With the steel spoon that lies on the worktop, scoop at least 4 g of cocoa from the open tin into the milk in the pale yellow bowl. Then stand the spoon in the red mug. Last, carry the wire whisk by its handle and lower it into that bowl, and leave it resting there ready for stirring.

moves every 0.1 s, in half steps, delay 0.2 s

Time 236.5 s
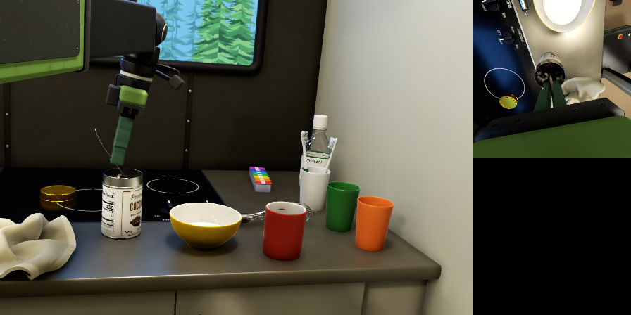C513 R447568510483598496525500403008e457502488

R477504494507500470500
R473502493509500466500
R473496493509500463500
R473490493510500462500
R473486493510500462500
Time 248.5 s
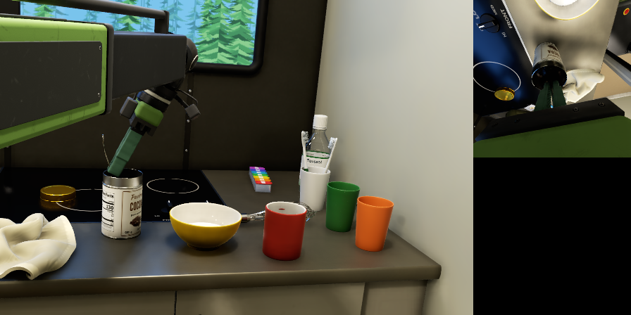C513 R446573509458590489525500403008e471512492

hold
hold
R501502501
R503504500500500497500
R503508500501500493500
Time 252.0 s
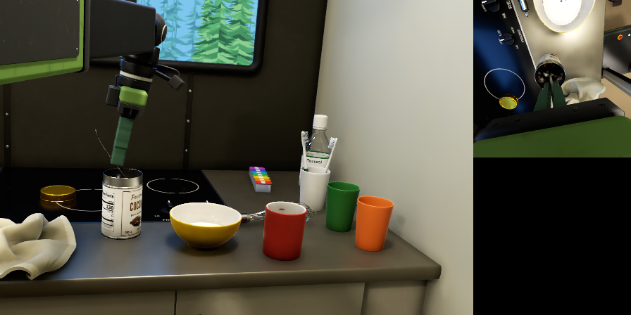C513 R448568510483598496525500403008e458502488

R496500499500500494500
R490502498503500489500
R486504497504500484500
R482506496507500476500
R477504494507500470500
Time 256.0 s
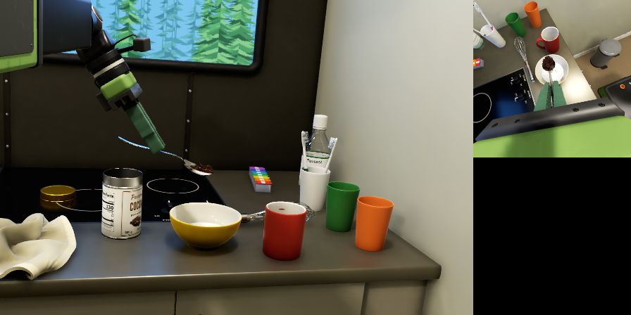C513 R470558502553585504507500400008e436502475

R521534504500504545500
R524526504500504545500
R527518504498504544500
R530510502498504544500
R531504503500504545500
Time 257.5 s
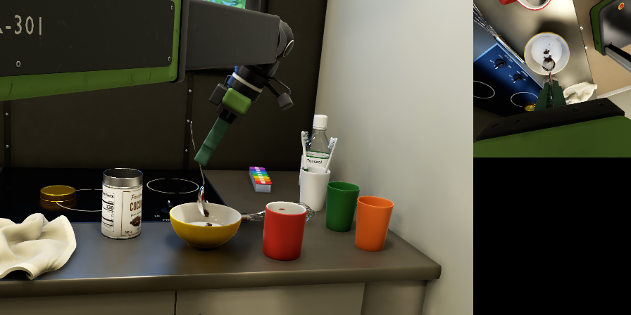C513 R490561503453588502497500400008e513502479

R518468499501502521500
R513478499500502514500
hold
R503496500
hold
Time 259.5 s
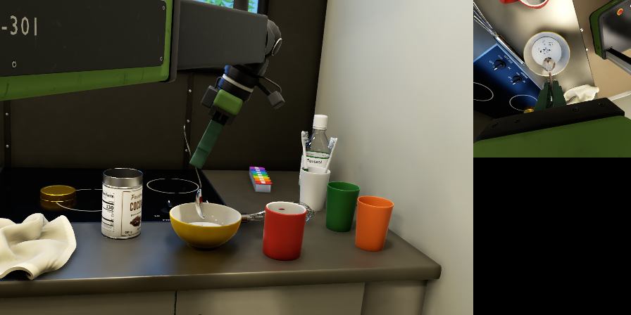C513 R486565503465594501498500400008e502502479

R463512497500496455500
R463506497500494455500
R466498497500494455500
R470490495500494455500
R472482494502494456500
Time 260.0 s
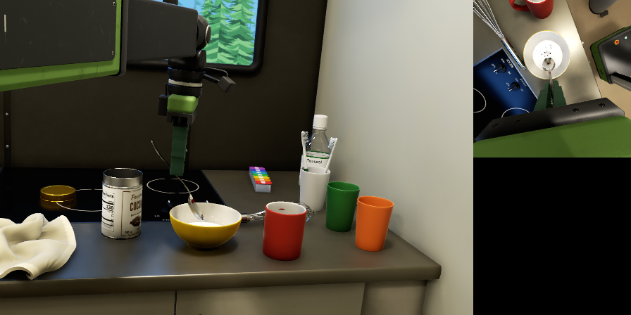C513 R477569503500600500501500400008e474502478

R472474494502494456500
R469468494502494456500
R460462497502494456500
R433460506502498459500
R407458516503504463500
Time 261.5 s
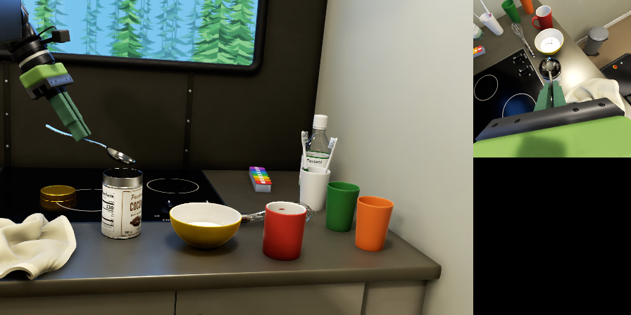C513 R431558512555584495491500400008e400502491

R530532510508528537500
R532528507510526535500
R532522505511526534500
R531518503514526534500
R528514500515528533500
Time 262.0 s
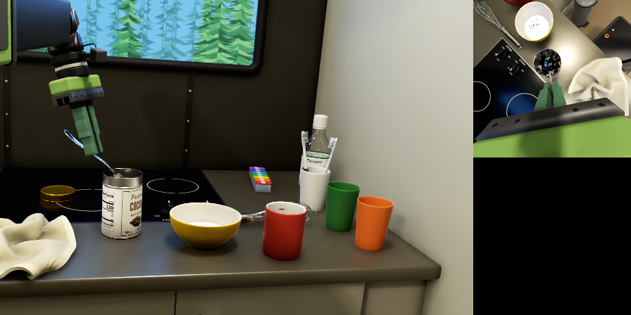C513 R436566515528596491469500405008e421502497

R524508499515528533500
R517504500518524533500
R513498502519520534500
R508492500521512536500
R506484500522506537500
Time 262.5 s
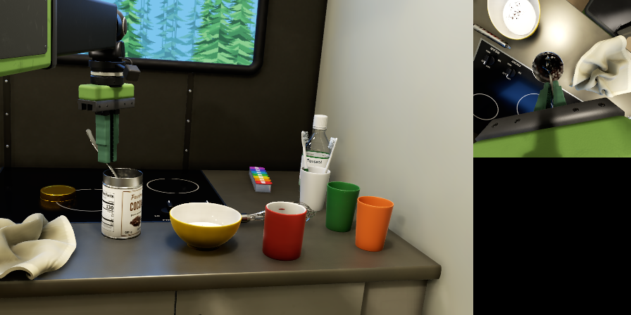C513 R442569516501600500450500413008e442502491

R510478496524502536500
R513474493522500531500
R517474489518500527500
R517476489515500521500
R513482490510500516500
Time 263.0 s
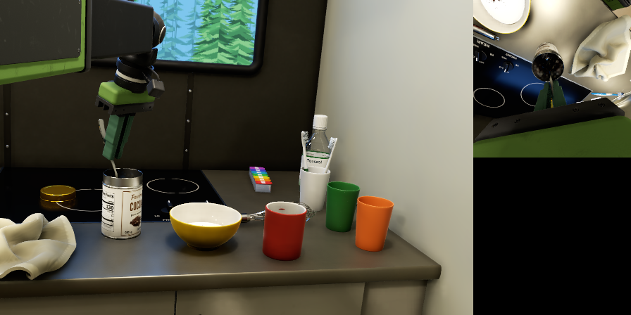C513 R444565515474595517445500416008e460502479

R511488494507500510500
hold
hold
hold
hold
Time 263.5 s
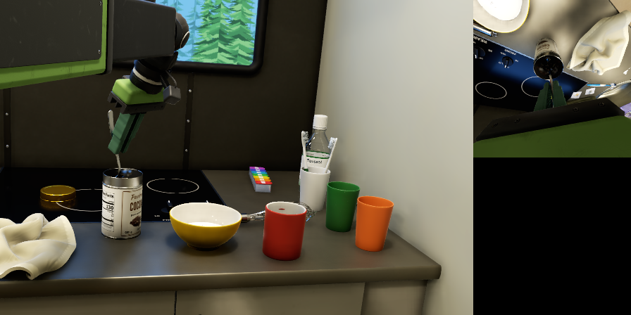C513 R447562513463590525445500416008e468502472

R500510500e500510500
R500526500e500526500
R500544500e499542501
R500554500e499550501
R500550500e500550500
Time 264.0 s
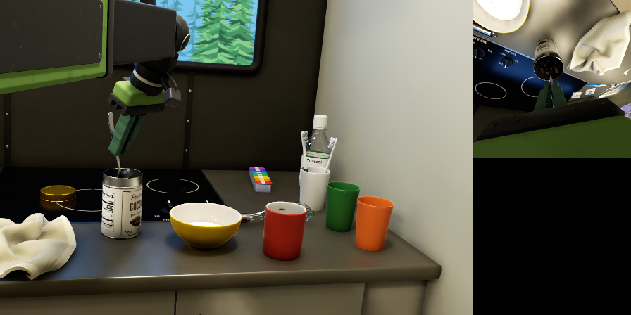C513 R447563513463590525445500416008e468503472

R500536500e500536500
hold
hold
R501498499
hold
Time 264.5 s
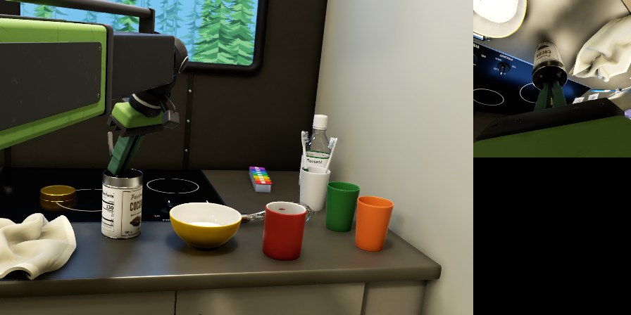C513 R447573514463590525445500416008e468513472

hold
hold
hold
hold
hold
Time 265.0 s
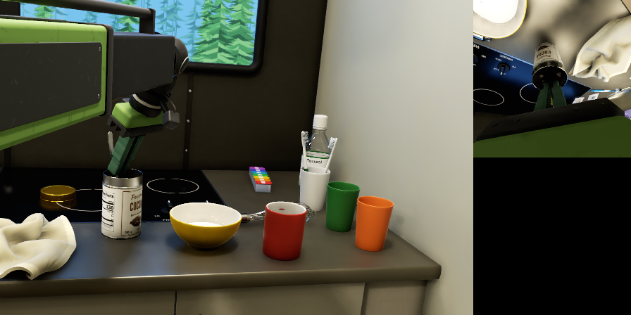C513 R447573513463590525445500416008e468513472

R500502500499500499500
R500504500497500497500
R501508499496500493500
R503512500493500490500
R504516499490500484500
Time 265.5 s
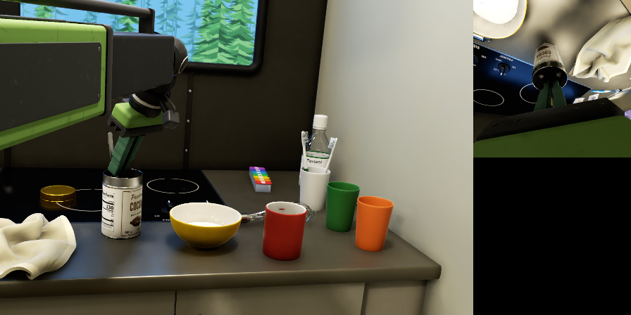C513 R447573513464590524445500416008e468513473

R504518499487500481500
R504518499487500481500
R504514499487500481500
R504512499489500483500
R503510497490500484500
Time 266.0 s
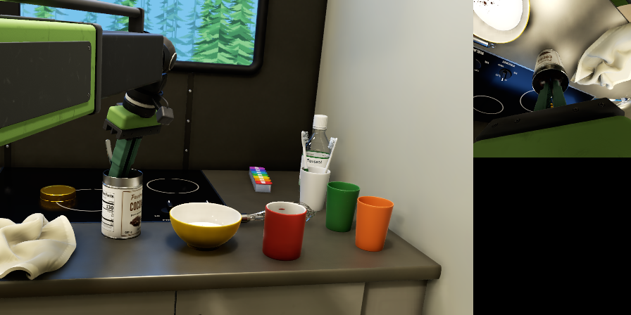C513 R448576513474595517445500416008e463513477

R504506499493500487500
R504504499494500491500
hold
hold
hold
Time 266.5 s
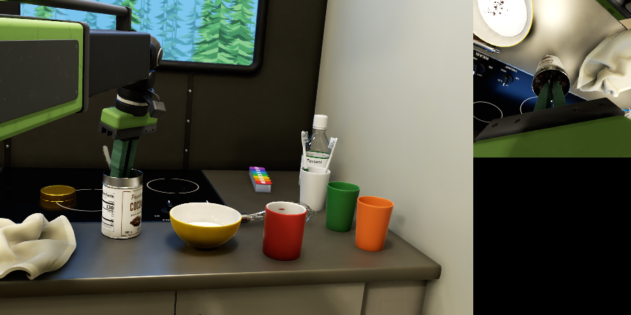C513 R448578513485598510445500416008e457513481

hold
hold
R500492500e501494499
R500478500e501478499
R500460500e503462500
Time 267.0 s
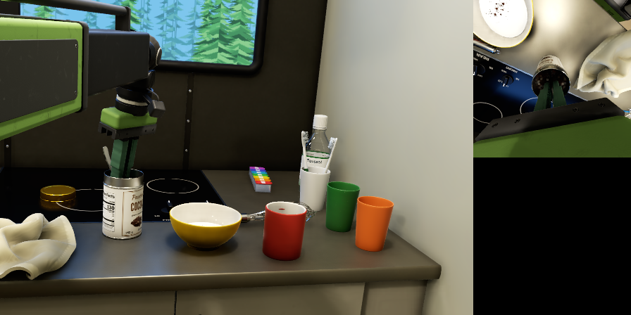C513 R448578513485598510445500416008e457512481

R500448500e503452500
R500448500e501450499
R500460500e501462499
hold
hold
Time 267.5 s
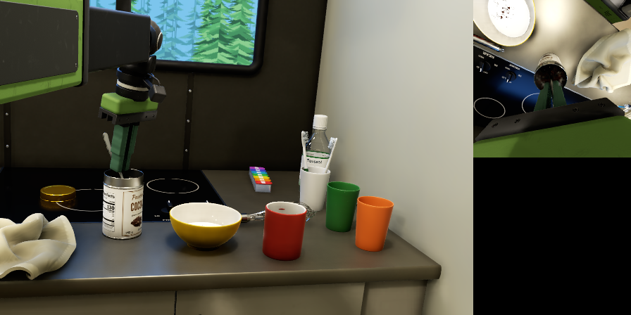C513 R448570513485598510445500416008e457504481

hold
hold
hold
hold
hold
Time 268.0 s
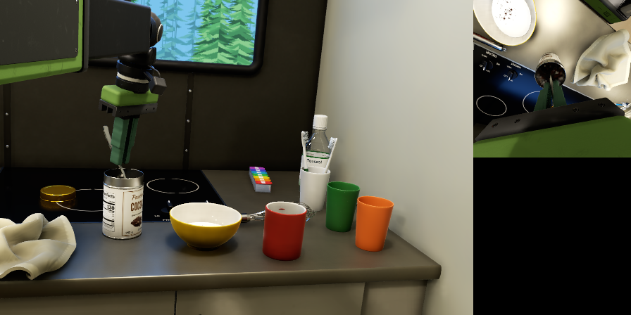C513 R448568513485598510445500416008e457502481

R500500500499500499500
R497502503497498497500
R493504504494494491500
R489504506492492486500
R484506507489488480500
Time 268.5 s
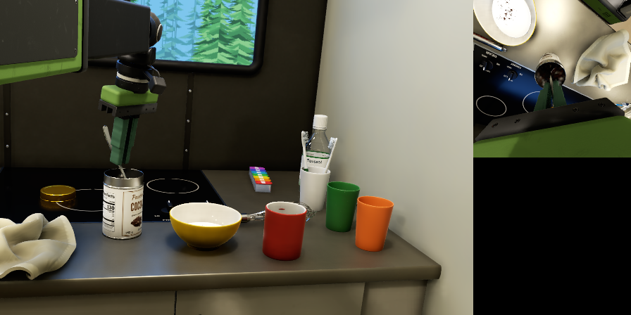C513 R448568513486599509446500416008e456502482

R480504508487486476500
R477502508485482473500
R476498507485482470500
R474494505486482469500
R475488503486482469500
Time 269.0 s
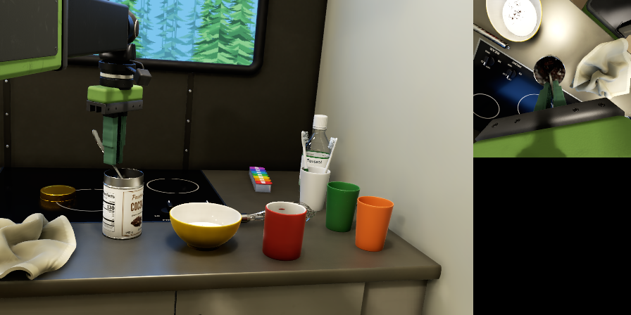C513 R444569514501600500454500411008e444502489

R473484501488480467500
R472480500489478469500
R470478498489478469500
R469474494490476470500
R469472494492476469500
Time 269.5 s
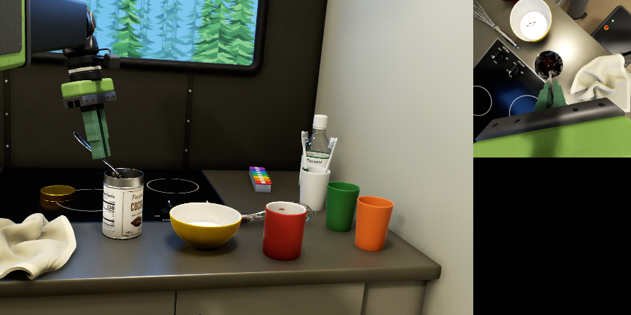C513 R438566515526596492468500405008e424502496

R472468491495476469500
R475464488495476469500
R483462486496478467500
R506458483496482467500
R530456482497486469500
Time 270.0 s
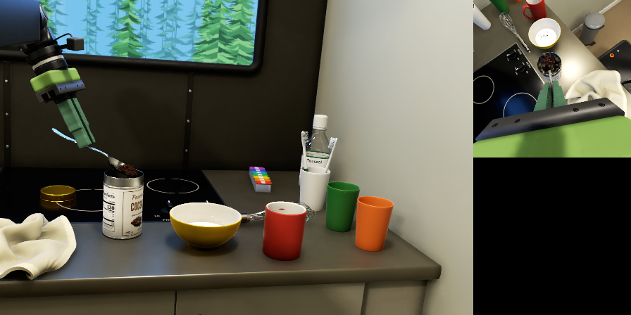C513 R432560514549587494487500401008e404502494

R561460482497492475500
R582470481499496482500
R596482481500500492500
R603492483500502497500
R603498483500504500500
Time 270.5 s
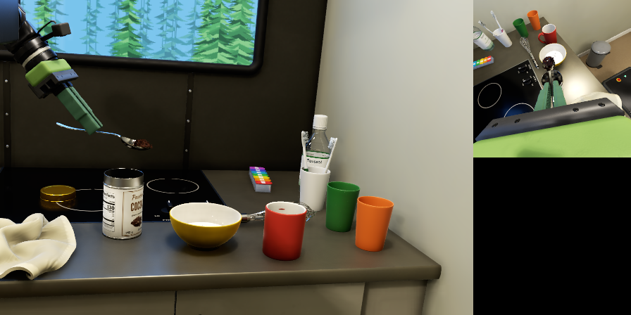C513 R440552510567574498497500400008e400502487

R599502484
R584502485500502500500
R567502488
R547500491
R528498495
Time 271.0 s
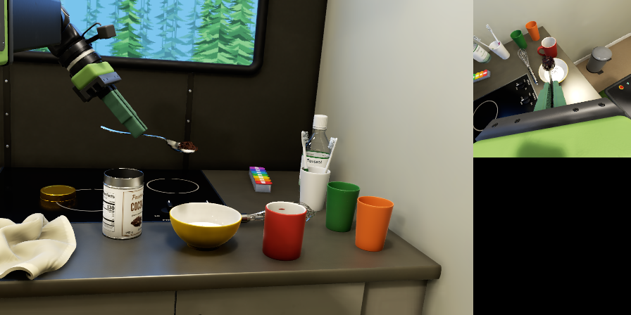C513 R462551506568573496495500400008e420502484

R516498499
hold
R503500500
hold
hold
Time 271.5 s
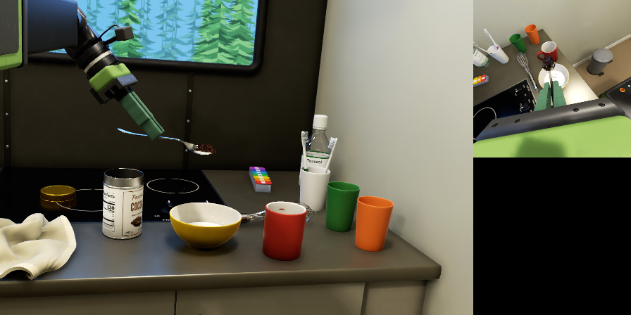C513 R469551505568573496495500400008e426502482

R500504500500502503500
R500510500501502507500
R503522500501500516500
R504532499503500523500
R507542499503500531500
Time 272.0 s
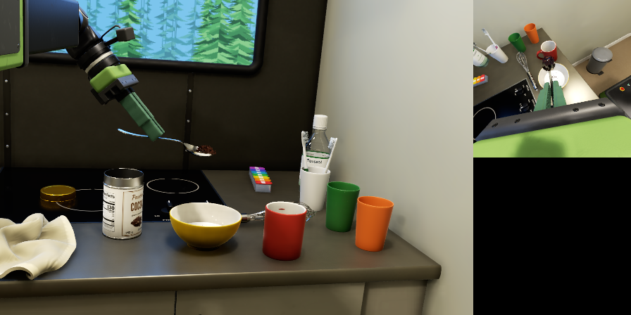C513 R469552505567574496494500400008e427502483

R510546499502500537500
R514548500502500542500
R517546500502500545500
R520540500502500545500
R523532497502500545500
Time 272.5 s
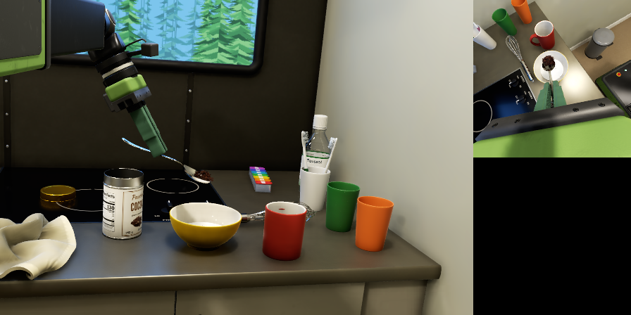C513 R470561505547588497494500400008e440502481

R525524497502500545500
R527518499502500545500
R530510499502500545500
R530504499504500544500
R533496499504500544500
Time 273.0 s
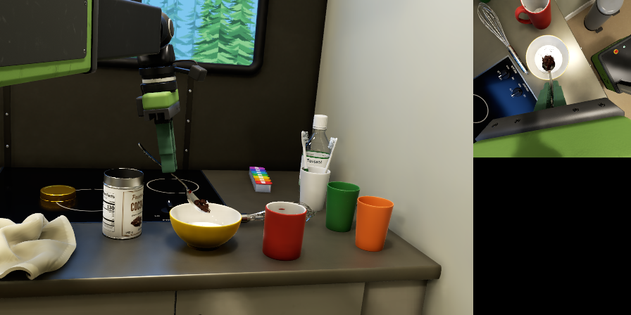C513 R475568504513599499494500400008e464502480

R534488497504500544500
R537480498502500545500
R538474496502500545500
R540466498502500545500
R540460498502500545500
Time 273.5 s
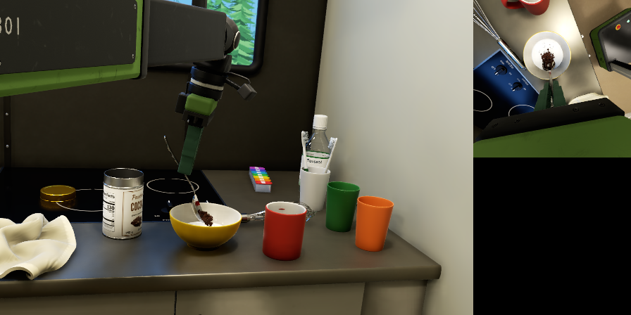C513 R483567504479598501494500400008e491502479

R540454498504500544500
R540450498502500542500
R534452497502500537500
R528458497503500531500
R518468499501500521500
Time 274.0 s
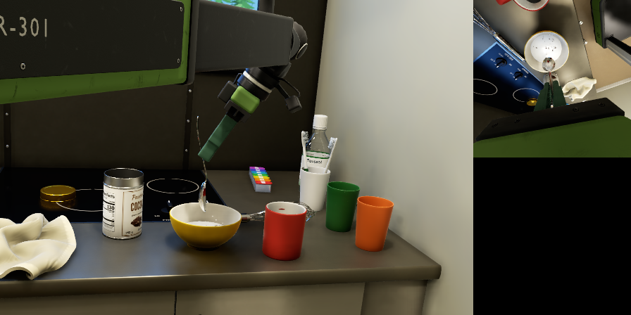C513 R492558503447584503494500400008e518502478

R513478499500500514500
R506488500
R503496500500500503500
hold
hold
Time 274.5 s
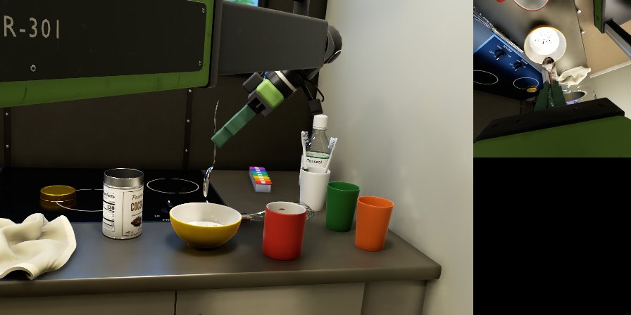C513 R496552503433575504494500400008e530502478

hold
R497504500500500497500
R494508500500500494500
R487516501500500489500
R482526501500500483500
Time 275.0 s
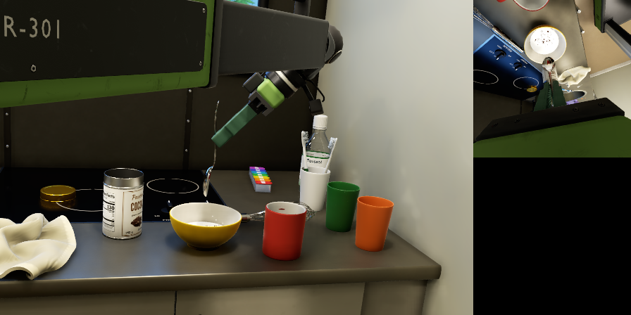C513 R496552503434575504494500400008e530502478

R476536501497500475500
R470542501497500469500
R465546501498500463500
R462546501498500458500
R460542502498500455500
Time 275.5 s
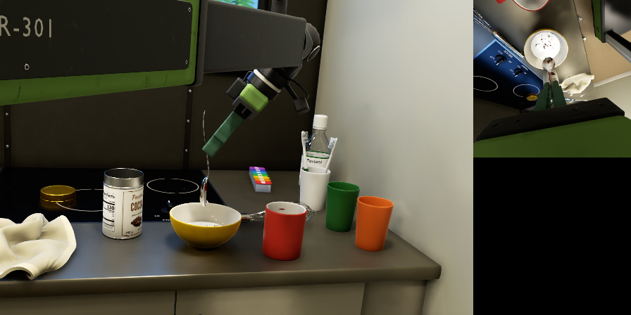C513 R491558503445584503494500400008e519502478

R460536502498500455500
R460530502498500455500
R463522502498500455500
R463514502496500456500
R466508503498500458500
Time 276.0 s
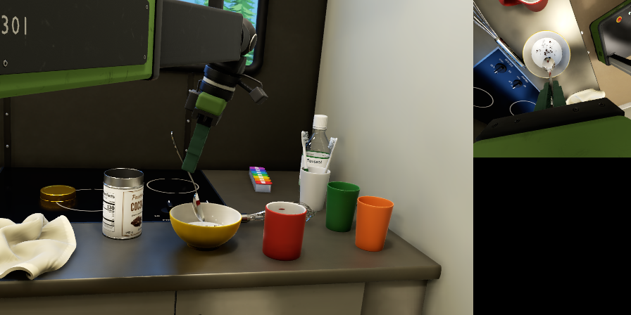C513 R483567504477597501494500400008e492502479

R467500501498500458500
R467494501499500456500
R470486501498500455500
R472478503498500455500
R472470503496500456500
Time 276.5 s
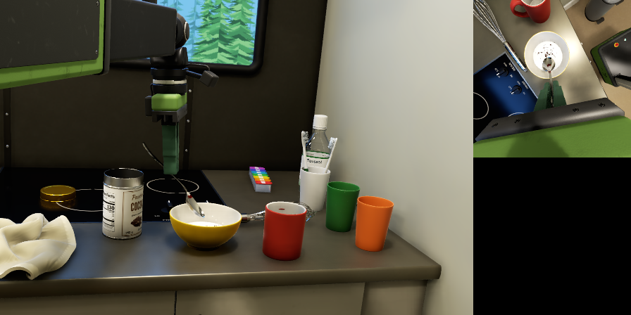C513 R475569504511599500494500400008e465502480

R465464504498500458500
R441462508498500460500
R412460513499500462500
R394458517498500463500
R387460519497500469500
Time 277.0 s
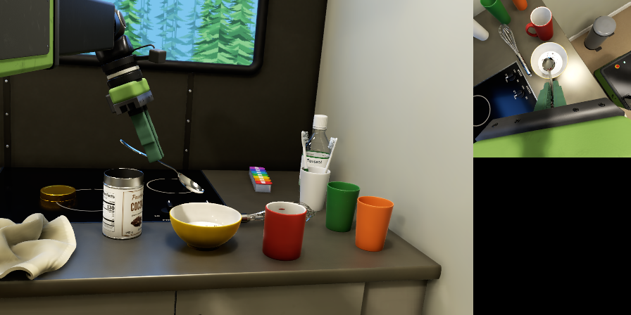C513 R467562505543590498494500400008e439502482

R384472522499500479500
R385488523500500492500
R399510523500500506500
R423528519500500520500
R463542511501502533500
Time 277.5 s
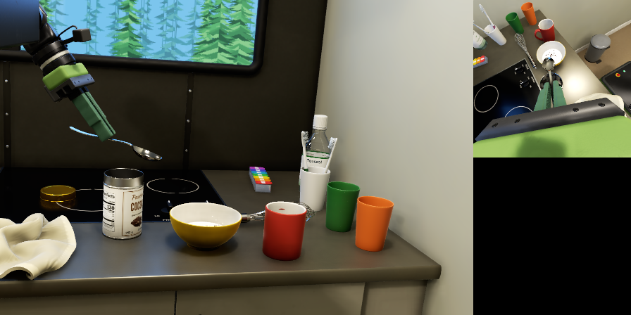C513 R441555509561579497494500400008e406502487

R501546504504502541500
R524546499504502544500
R533540499504502547500
R533534499502502545500
R534526500502502545500
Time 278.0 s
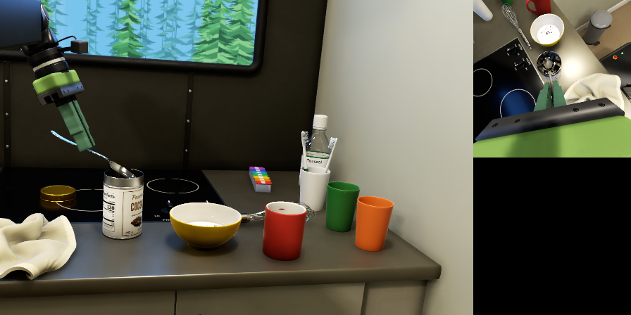C513 R434563512541591497493500400008e411502489

R533518499504502544500
R530512499504502544500
R521504499504502544500
R514498500504502544500
R507490499505502545500
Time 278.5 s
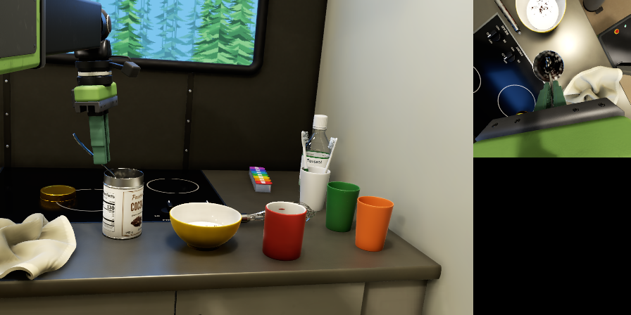C513 R441569512507600499492500400008e437502487

R504482499504500544500
R509478497504500541500
R516474499504500538500
R518474499504500533500
R521478499503500525500
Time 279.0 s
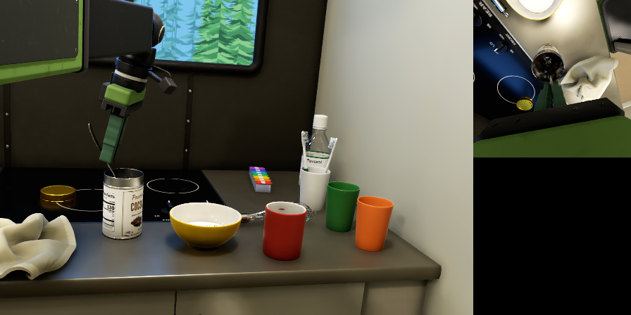C513 R443566511473596502491500400008e459502485

R516484499503500517500
R510488499500500511500
R504494499500500506500
hold
hold
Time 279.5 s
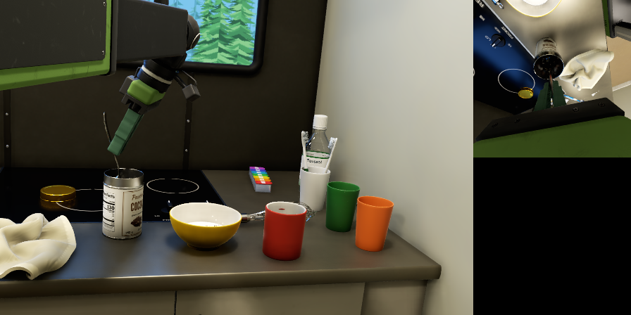C513 R446562511456590504491500400008e472502484

hold
R500510500e500512500
R500526500e503528500
R500544500e500542500
R500554500e500550500
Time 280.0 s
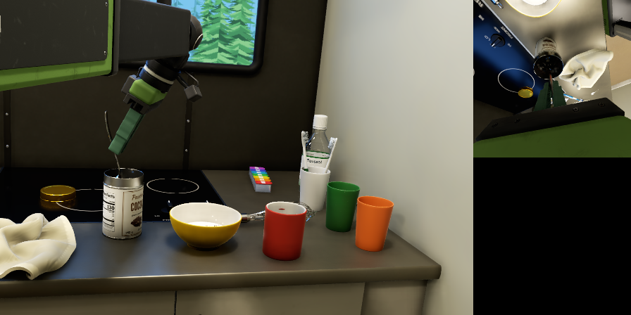C513 R447562511455589504491500400008e473502484

R500550500e503552500
R500536500e503536500
hold
hold
hold
